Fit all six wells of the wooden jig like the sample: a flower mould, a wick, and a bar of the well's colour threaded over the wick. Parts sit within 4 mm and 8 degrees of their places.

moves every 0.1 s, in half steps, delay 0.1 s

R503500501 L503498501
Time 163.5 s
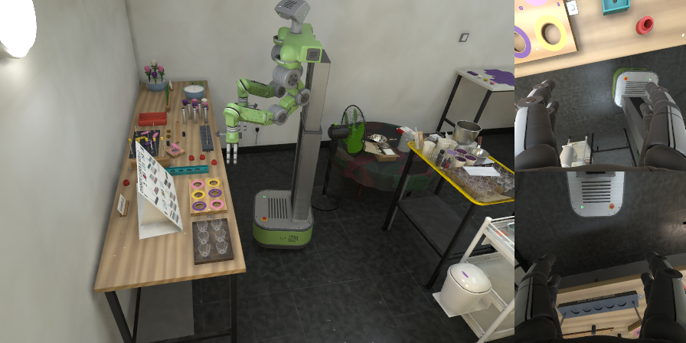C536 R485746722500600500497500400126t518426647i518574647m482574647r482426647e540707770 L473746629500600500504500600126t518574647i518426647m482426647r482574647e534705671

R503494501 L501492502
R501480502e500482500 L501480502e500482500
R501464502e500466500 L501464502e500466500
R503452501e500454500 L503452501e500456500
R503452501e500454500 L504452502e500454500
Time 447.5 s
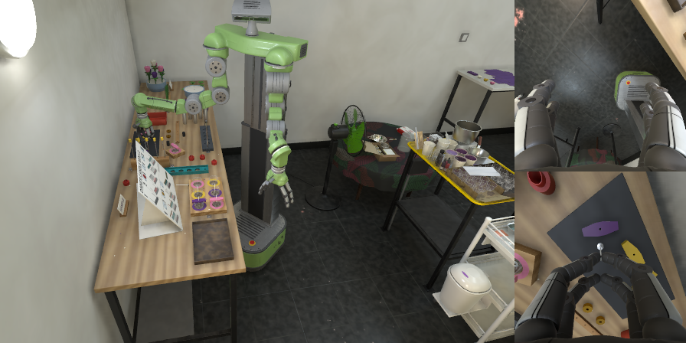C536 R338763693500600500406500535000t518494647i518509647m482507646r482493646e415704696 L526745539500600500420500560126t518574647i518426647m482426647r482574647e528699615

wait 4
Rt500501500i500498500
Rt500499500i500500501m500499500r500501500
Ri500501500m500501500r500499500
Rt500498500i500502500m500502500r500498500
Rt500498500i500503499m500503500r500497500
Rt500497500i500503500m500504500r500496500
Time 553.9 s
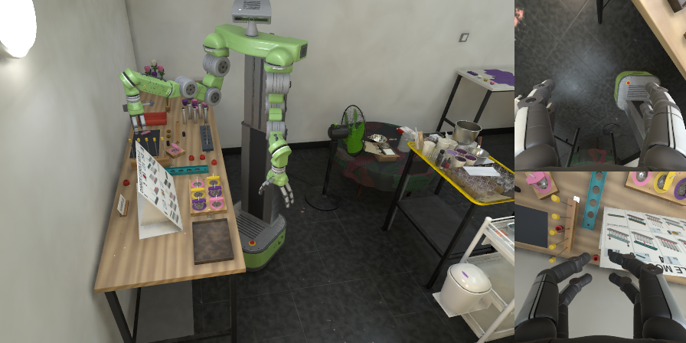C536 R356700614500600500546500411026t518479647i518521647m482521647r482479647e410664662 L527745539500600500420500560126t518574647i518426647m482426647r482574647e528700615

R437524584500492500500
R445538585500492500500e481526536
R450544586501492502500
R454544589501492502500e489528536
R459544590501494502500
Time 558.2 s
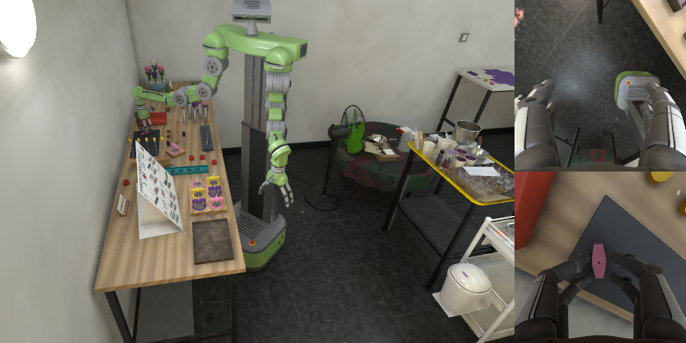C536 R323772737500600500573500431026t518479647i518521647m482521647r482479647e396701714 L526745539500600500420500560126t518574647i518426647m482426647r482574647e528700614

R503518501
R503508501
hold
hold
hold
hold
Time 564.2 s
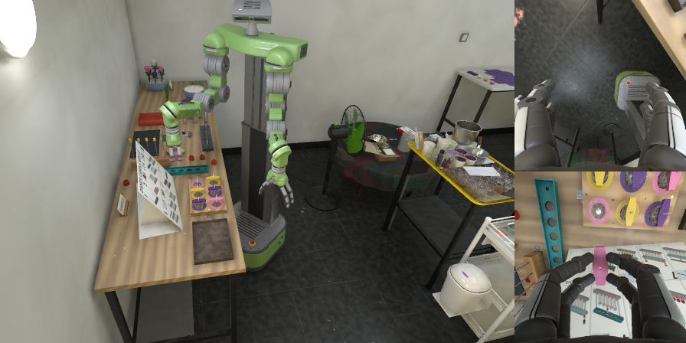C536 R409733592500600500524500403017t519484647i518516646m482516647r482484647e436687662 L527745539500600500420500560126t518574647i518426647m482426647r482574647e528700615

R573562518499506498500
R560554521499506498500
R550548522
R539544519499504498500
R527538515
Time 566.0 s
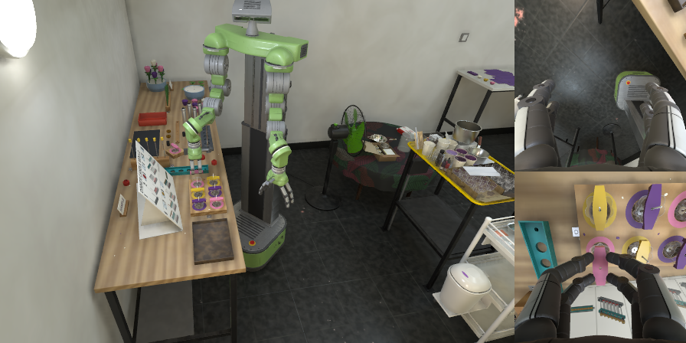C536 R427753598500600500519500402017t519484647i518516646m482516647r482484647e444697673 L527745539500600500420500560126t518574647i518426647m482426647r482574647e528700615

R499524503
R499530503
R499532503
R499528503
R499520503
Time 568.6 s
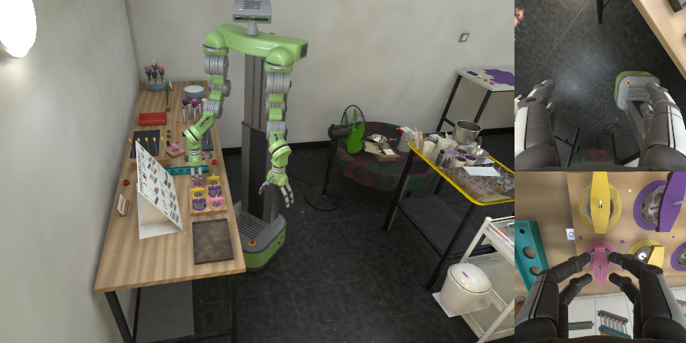C536 R427761598500600500519500402025t519479647i518520646m482521647r482479647e444700674 L527745539500600500420500560126t518574647i518426647m482426647r482574647e528700615

R503442505
R508430509500502500500e501480502
R512422514e503484501
R514424517e502486503
R515434519e504488502
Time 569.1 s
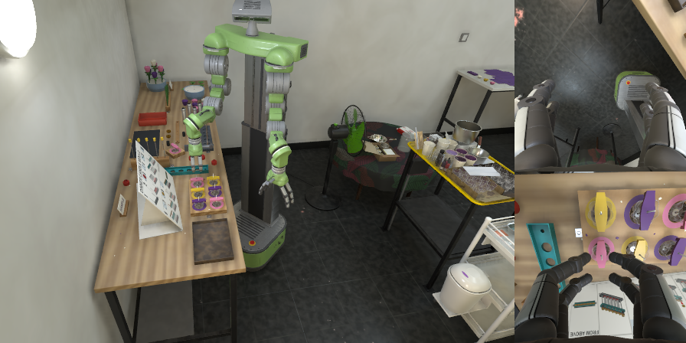C536 R429743600500600499518499402025t519479647i518520646m482521647r482479647e445695675 L527745539500600500420500560126t518574647i518426647m482426647r482574647e528700615

R516446516e503488501
R512456514e502488499
R509466511e502488499
R507478508e502492499
R503488505e501496497
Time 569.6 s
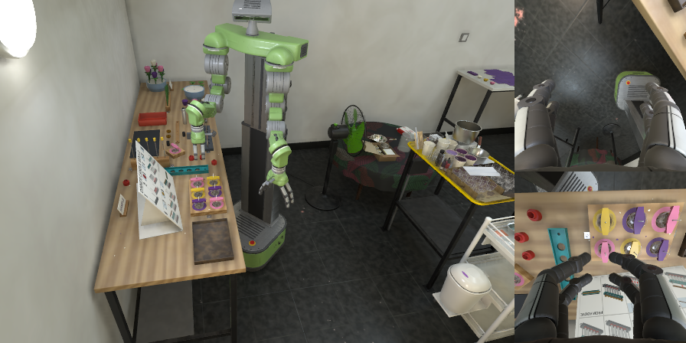C536 R432731603500600499518500402025t519479647i518520646m482521647r482479647e446692676 L527745539500600500420500560126t518574647i518426647m482426647r482574647e528699615

Re499502498
hold
hold
hold
hold
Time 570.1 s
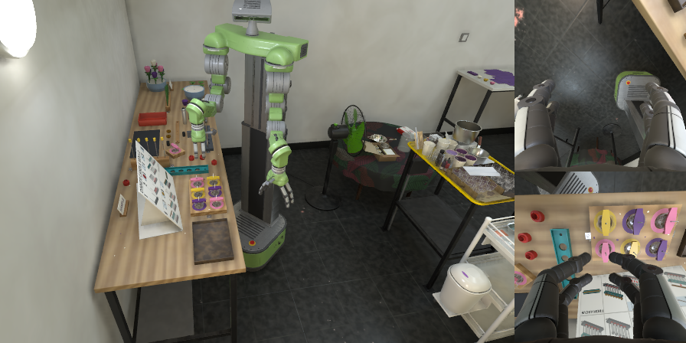C536 R433730603500600500518500402025t519479647i518520646m482521647r482479647e446693675 L527745539500600500420500560126t518574647i518426647m482426647r482574647e528699615

hold
hold
hold
hold
hold
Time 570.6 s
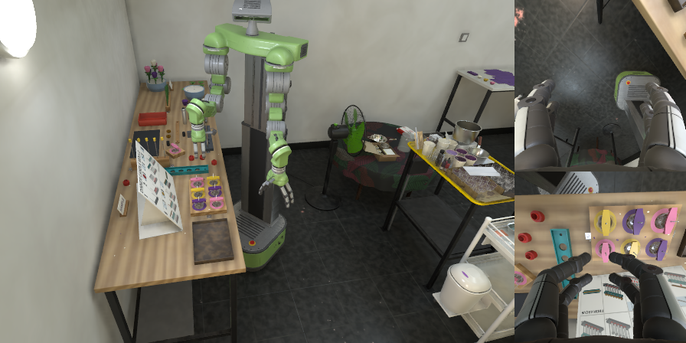C536 R433730603500600500518500402025t519479647i518520646m482521647r482479647e446693675 L527745539500600500420500560126t518574647i518426647m482426647r482574647e528699615

done
